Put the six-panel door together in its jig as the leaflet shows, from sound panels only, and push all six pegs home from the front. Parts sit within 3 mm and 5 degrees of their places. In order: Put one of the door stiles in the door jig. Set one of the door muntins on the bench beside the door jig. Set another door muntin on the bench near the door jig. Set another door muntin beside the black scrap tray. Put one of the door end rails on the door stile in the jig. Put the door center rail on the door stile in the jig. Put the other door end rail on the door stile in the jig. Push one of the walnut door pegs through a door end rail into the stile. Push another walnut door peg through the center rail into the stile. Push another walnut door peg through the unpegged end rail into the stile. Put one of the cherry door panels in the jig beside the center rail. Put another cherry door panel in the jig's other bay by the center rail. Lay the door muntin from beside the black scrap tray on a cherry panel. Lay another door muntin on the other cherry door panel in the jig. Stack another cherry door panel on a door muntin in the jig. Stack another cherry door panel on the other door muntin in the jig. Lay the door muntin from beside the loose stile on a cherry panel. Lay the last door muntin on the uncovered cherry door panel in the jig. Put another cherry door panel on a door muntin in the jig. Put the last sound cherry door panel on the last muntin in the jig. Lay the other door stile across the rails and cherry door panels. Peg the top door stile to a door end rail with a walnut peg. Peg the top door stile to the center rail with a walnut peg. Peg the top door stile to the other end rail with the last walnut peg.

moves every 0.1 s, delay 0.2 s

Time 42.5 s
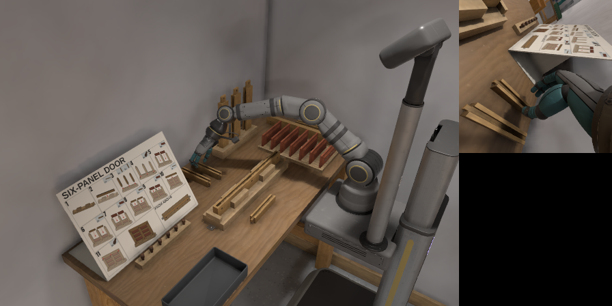C535 R477726560479596519431499427033t513516605i518562605m503562605e577667553

R509515523502490501500
R506513514
R503510507
R501505503501499500500
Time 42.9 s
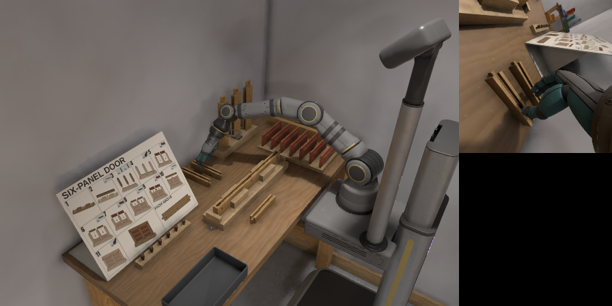C535 R480732570475595518443501418033t513516605i518562605m503562605e577673559

hold
hold
hold
R501507500
R500514499
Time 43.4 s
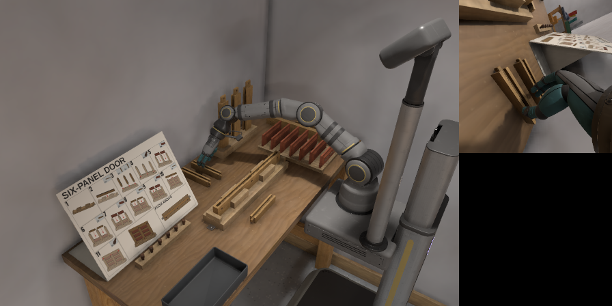C535 R480734571475595519444502417033t513516605i518562605m503562605e577674560

R500520499
R500520499
R501514500
hold
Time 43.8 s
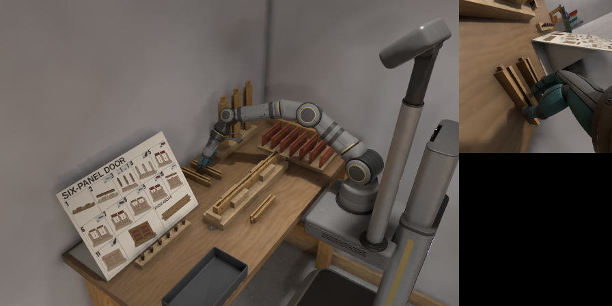C535 R480736571475595519444502417033t513516605i518562605m503562605e577675561

hold
hold
hold
Rt501507500i500494500m500493500
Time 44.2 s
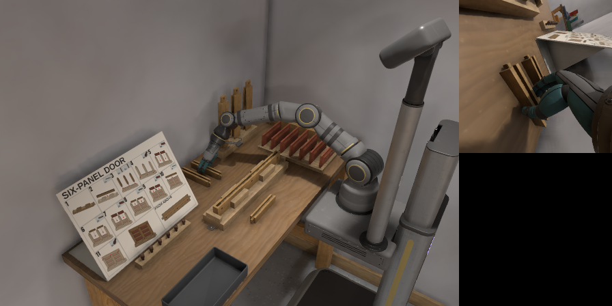C535 R480741571475595519444502417033t513516605i518562605m503562605e576676561

Rt501510500i500492500m500491500
Ri500492500m500491500
Ri500494500
Rt500505500i500495500m500495500
Rt501507499i500492499m500494499
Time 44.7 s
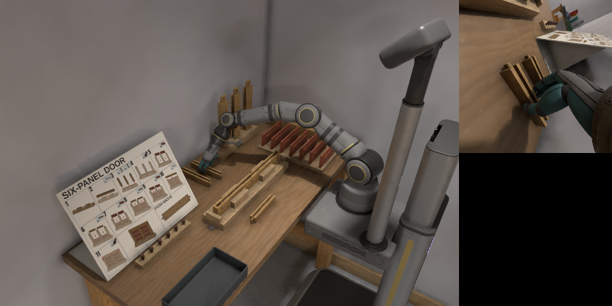C535 R480741571475595519444502417020t513523605i518556606m503555606e576676561

R500500501t501510498i500490498m500492498
Rt501513497i500489497m501492497
Rt500513496i499490496m501492495
Rt500514496i499492497m501494496
hold
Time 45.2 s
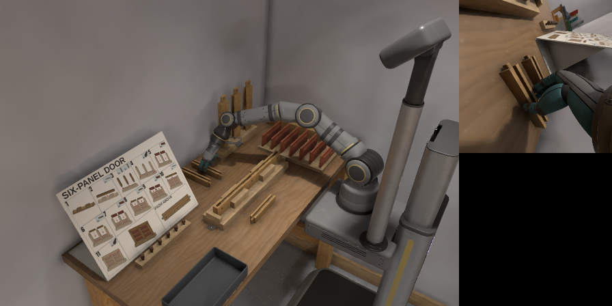C535 R480741571475595519444502417017t514523606i518553606m503552606e576676561

hold
R500492500
R500484500499499500500
R500474500
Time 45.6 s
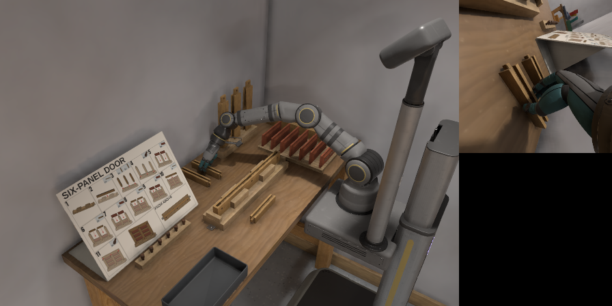C535 R480741571475595519444502417017t514522605i518552605m504552605e576676561

R500469500
R500470500
R501475500
R501484500
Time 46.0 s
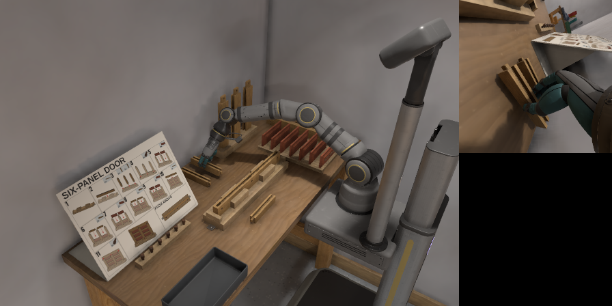C535 R480735571475595518445501417017t514522605i518552605m504552605e577675561

hold
hold
hold
hold
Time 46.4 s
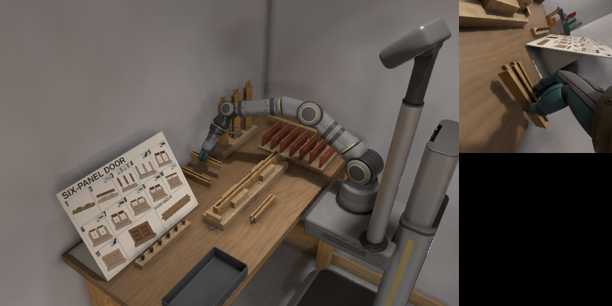C535 R480729570475595518445501417017t514522605i518552605m504552605e577673560

R508495493500497500500
R516490485501493500500
R527484474501487500500
R535479466501481500500
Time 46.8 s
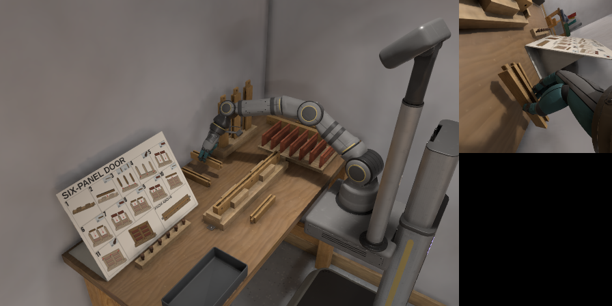C535 R481728570475595518446501416017t513522605i518552605m504552605e577673560

R539476459501477500500
R540475455501475499500
R539475453501474499500
R537477453501473499500
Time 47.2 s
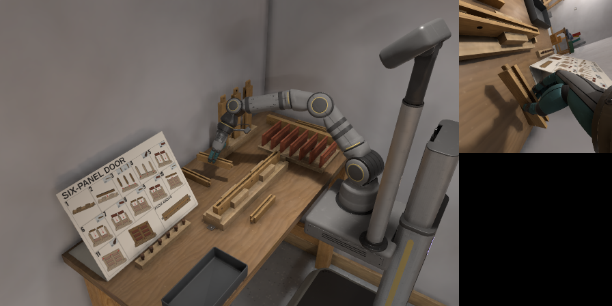C535 R491722559471595514463503407017t513522605i518552605m504552605e585664558

R535479453500472499500
R533481453500472498500
R531485452500472498500
R530489451501473499500
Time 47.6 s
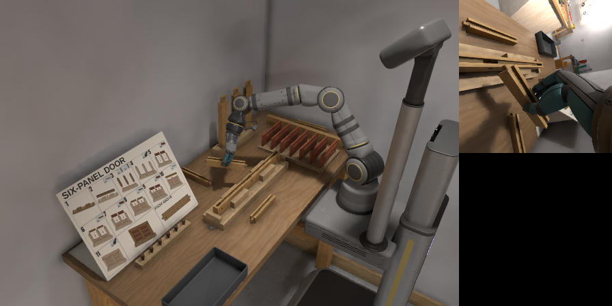C535 R501716546469595508487504401017t513522605i518552605m504552605e591656555

R529495451501473499500
R528501451501473499500
R528508451501473499500
R529514452501473499500
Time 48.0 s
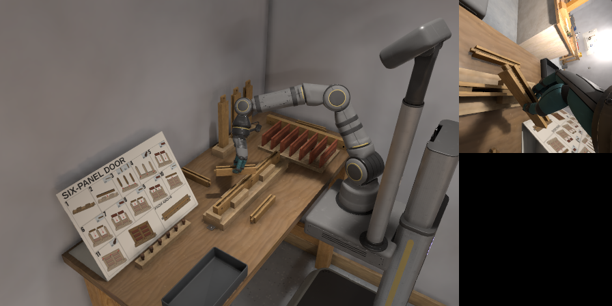C535 R511712528469595499520505402017t513522605i518552605m504552605e594653551

R530519454501473499500
R532524456501473499500
R533528457500473499500
R535531458500473499500
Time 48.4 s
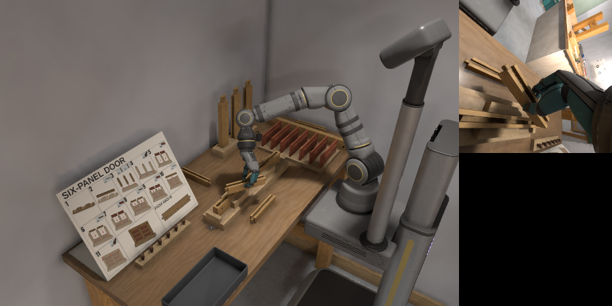C535 R520716513471595491547506412017t513522605i518552605m504552605e594651548

R537533459500474499500
R538534461501475499500
R535531466501479500500
R529528473501483500500
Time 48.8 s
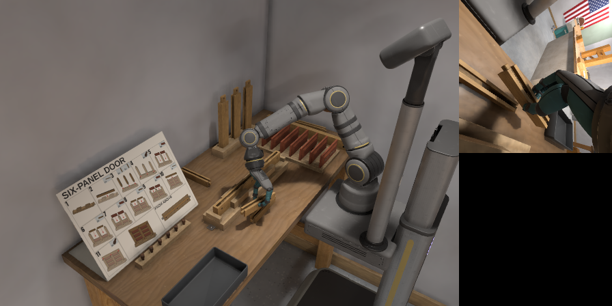C535 R530726499476596484570506429017t513522605i518552605m504552605e591652546

R520525483500488500500
R512523491
R505520497
R503517500
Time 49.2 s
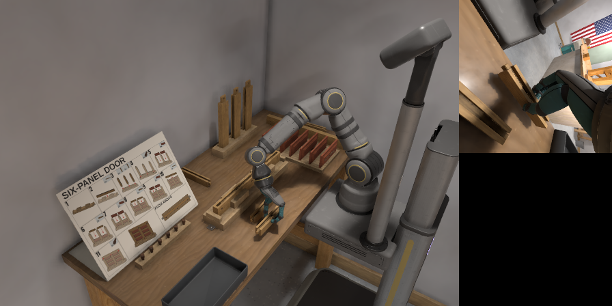C535 R539735491479596481582507443017t513522605i518552605m504552605e588654545

R501511500
hold
hold
hold
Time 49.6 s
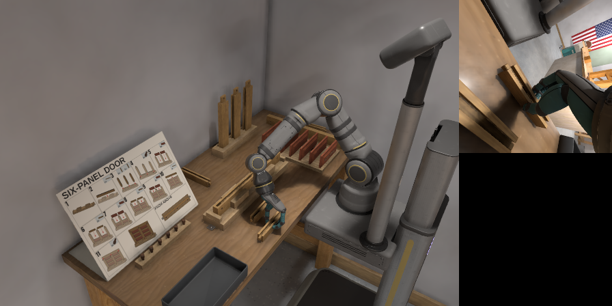C535 R540741490480596480583506444017t513522605i518552605m504552605e585656546

hold
R500499501t499502500i500500499m500500501
R500497501t501500500i500499500m500499500
R500490501t500499500i500501500m500501500
R500482501t500499499i500501500m500501499
R498478503500501500500t500499500i500502500m500503500
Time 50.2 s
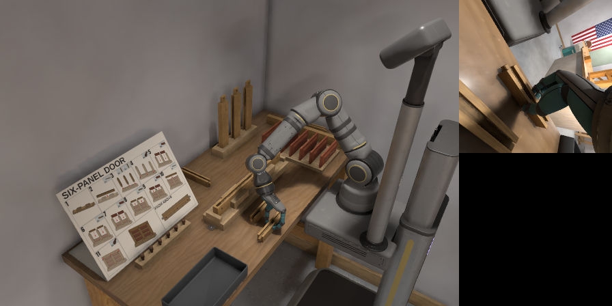C535 R540741490480596481583506444020t514521606i518553605m504552605e585656546

R495478507500504500500t500498500i500503500m500503500
R488477514500508500500t500494499i500509500m500509500
R482475520500512500500t499495499
R473472527499517500500t499497499
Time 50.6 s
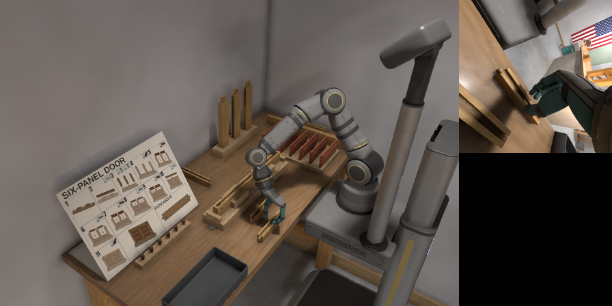C535 R539734491479596481581506442024t514519605i518556606m504555605e588654545

R468471532499521500500i500502500
R463473535499523501500t500501500
R461475535499524501500
R460480535499525501500m499500500
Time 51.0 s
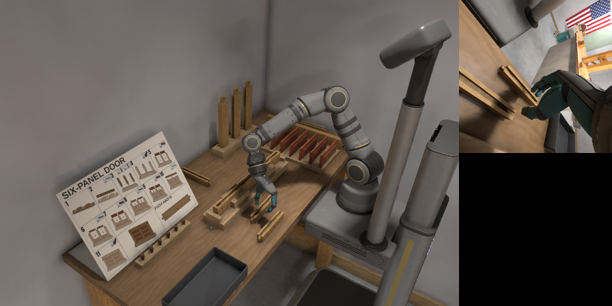C535 R531726499476596485570506429035t513515604i518563605m504562605e591652546

R460484534499525501500
R460489534499526501500
R459492534499525501500
R460496534499525501500
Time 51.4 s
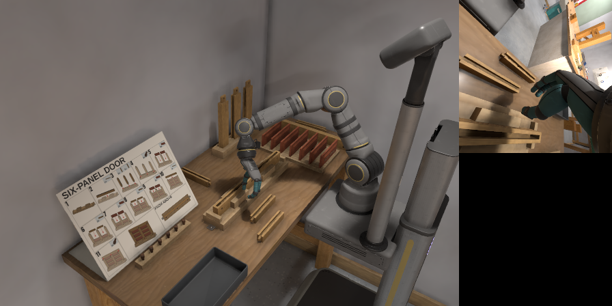C535 R520720509472596490551506414034t513516605i518563605m503562605e591653548

R460499534499525501500
R461502534499526501500
R461505534499526501500
R462507534499525501500
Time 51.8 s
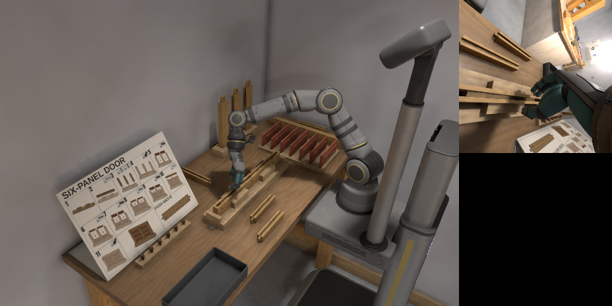C535 R506719521470595498523505403034t513516605i518563605m503562605e588656550

R462509535499525501500
R462511536499525501500
R462513537499525501500
R462514539499525501500
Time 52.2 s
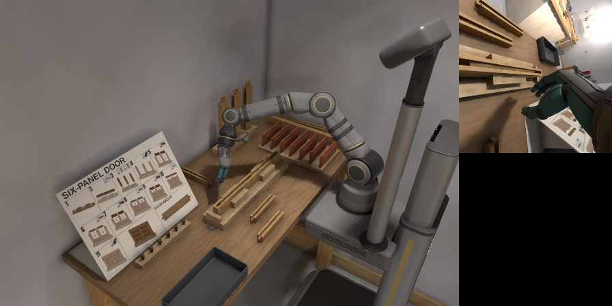C535 R494721531470595505496504400034t513516605i518563605m503562605e583661552

R463516540499525501500
R463517541499525501500
R463518542499524501500
R467517539500522501500
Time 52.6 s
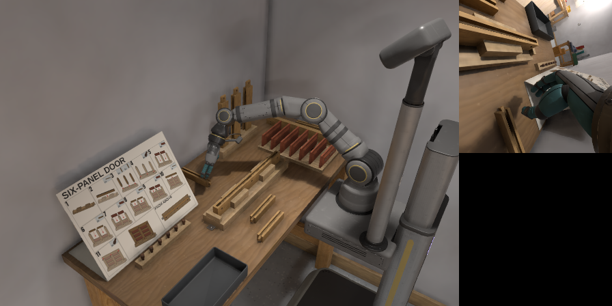C535 R483725542472595511473503404034t513516605i518563605m503562605e578667554

R472516535500518501500
R480514526500513501500
R488513517500508501500
R494509509
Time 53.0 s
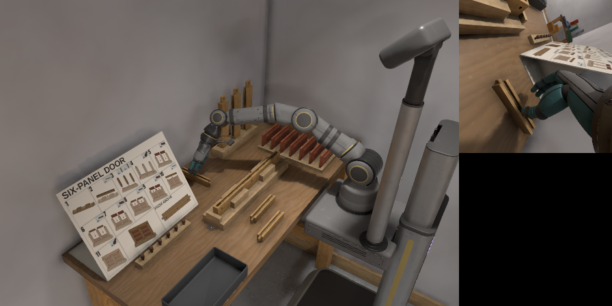C535 R472731556475595517449502414034t513516605i518563605m503562605e571676554

hold
hold
hold
hold
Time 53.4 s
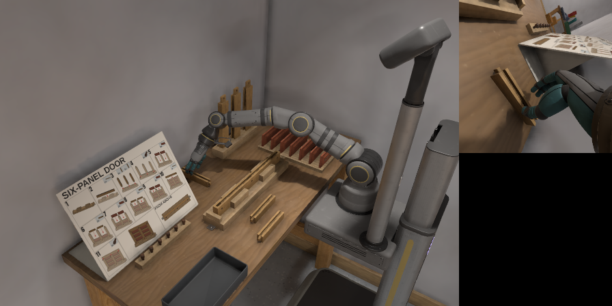C535 R470734559475595518445501417034t513516605i518563605m503562605e569681554

R500507501
R500514501
R500520501
R501519501
R501514501
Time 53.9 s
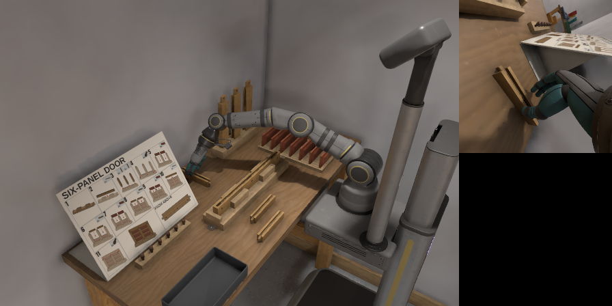C535 R470737559475595518445501417034t513516605i518563605m503562605e569681554

hold
R500503500
hold
hold
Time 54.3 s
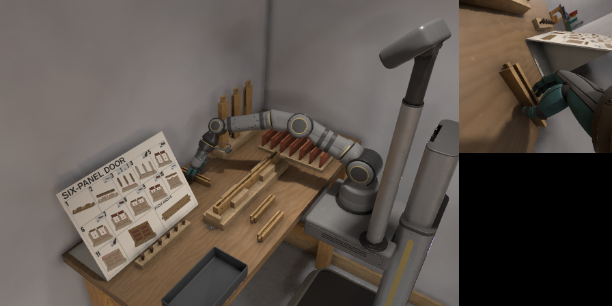C535 R470741559475595518445501417034t513516605i518563605m503562605e568683555

hold
Rt500507500i500494500m500493501
Rt501510500i500492500m500492501
Ri500491500m500491500
Ri500494500
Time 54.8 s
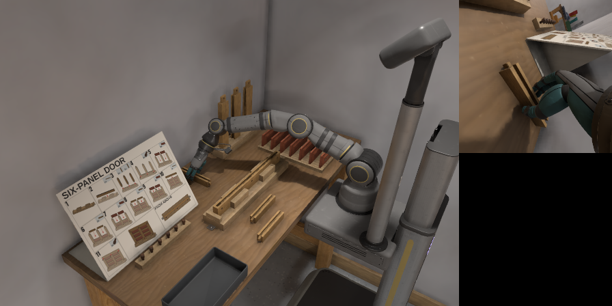C535 R469741559475595518445501417029t513519605i518560606m503560605e568683555

Rt500504500i500495500m501495500
Rt500507499i499492499m501494499
Rt500510498i499490498m501492498
Rt501513497i499489496m500492496
Rt501516496i500491497m500492496
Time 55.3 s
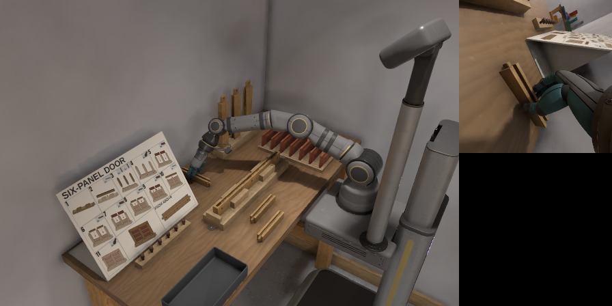C535 R469741559475595518445501417018t514523605i518554606m504554606e568683555

Rt501518495i500494497
hold
hold
R501492500
R501484500
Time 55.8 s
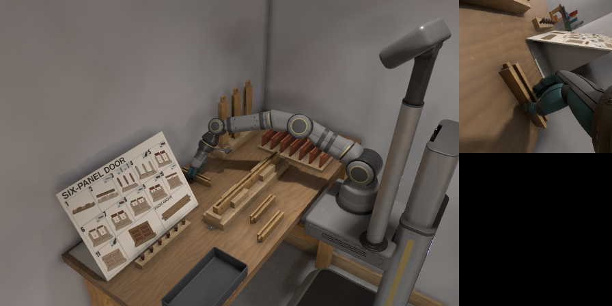C535 R469741559475595518445501417017t514523605i518553605m504552605e568683555

R501474500
R501469500
R501470501
R500474501
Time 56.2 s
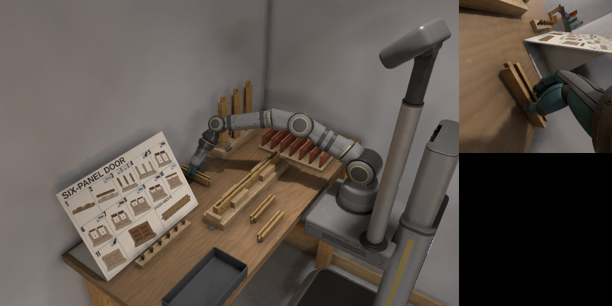C535 R470737559475595518445501417017t514523605i518553605m504552605e569682554

R501483501
hold
hold
hold
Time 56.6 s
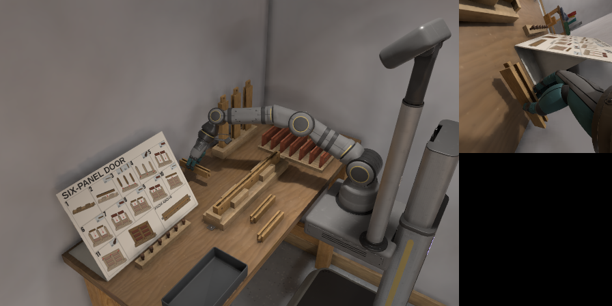C535 R470729559475595518445501417017t514523605i518553605m504552605e569680553

hold
R501498495
R501496488
R503494480
R504492476
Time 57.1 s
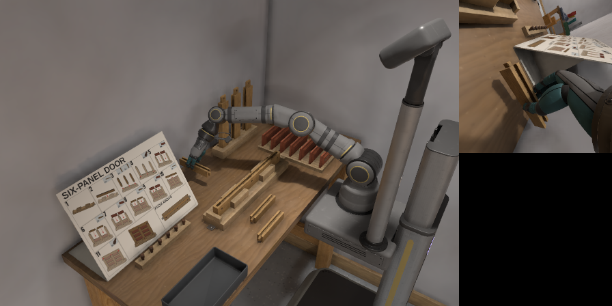C535 R470728559475595518445501417017t514523605i518553605m504552605e569679553

R505493477
R504494481
R503496488
hold
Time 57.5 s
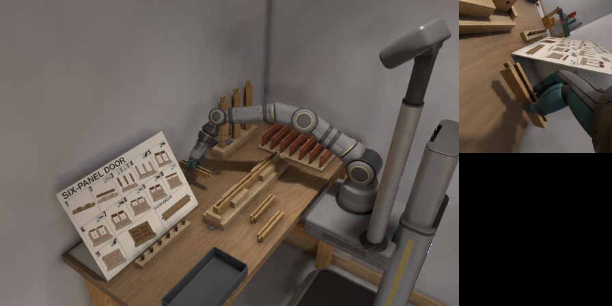C535 R470727553475595518445501417017t514523605i518553605m504552605e571675551

hold
hold
R501499500
hold
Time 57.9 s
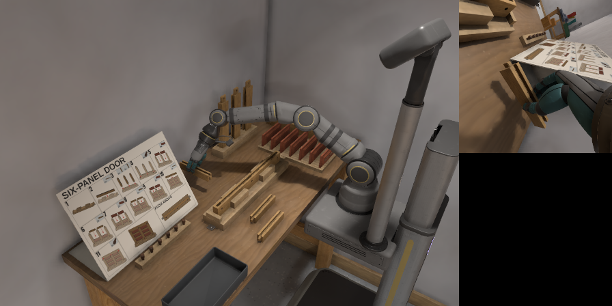C535 R471726549475595518445501417017t514523605i518553605m504552605e572673551

hold
R501495501e500495498
R501488501e500487498
R500478500e500479498
R500469500e500473499
R500464500e500470499
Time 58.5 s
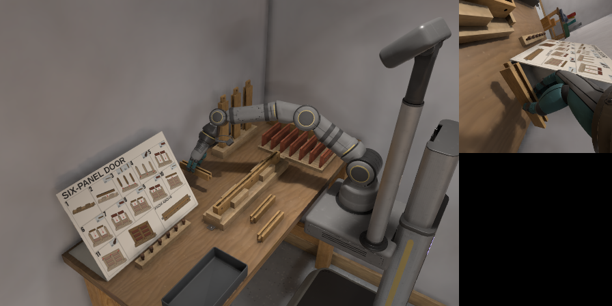C535 R471725549475595518445501417017t514523605i518553605m504552605e572671550

R501465501e500469499
R501466501e500469499
R501469501e500470500
R500470501e500471500
